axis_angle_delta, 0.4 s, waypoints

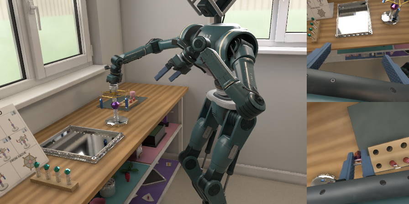R 510 -458 129, 18 -19 -97, -72 -69 0, 15. L 388 194 356, 59 -43 -68, -76 -60 -27, 110. Base. Camera 792 1293 660, -29 -90 -33, -95 31 -3

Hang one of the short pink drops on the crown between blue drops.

right position: 10.1 11.1 7.0; rotation: -0.03 -0.13 -0.99 2.2; gripper: 0.0
left position: 0.0 0.0 0.0
